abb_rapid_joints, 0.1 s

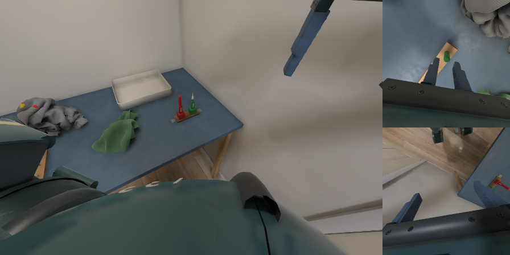R joints 139 32 -99 104 -45 98 -109, 337 -103 440, 0 0 -100, 0 100 0, 110. L joints 84 112 -107 74 98 -70 -149, 148 723 80, -1 1 -100, 95 -32 -1, 29. Torso joints 411. Base. Head 20 50. Camera 102 27 535, 60 22 -77, 34 -94 0
T_ROB_R: MoveAbsJ [139.5,32.5,-98.7,103.8,-45.3,98.1,-108.6], vmax, fine, tool0;
T_ROB_R: g_MoveTo 110.0;
T_ROB_L: MoveAbsJ [83.7,112.4,-106.6,73.6,98.4,-69.5,-149.2], vmax, fine, tool0;
T_ROB_L: g_MoveTo 29.2;
Set_torso [411.2];
Set_base [0.0,0.0,0.0];
Set_head [20.1,50.0];

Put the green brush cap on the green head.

T_ROB_L: MoveAbsJ [83.7,112.5,-107.0,73.9,98.3,-69.0,-148.9], vmax, fine, tool0;
Set_head [20.0,49.9];
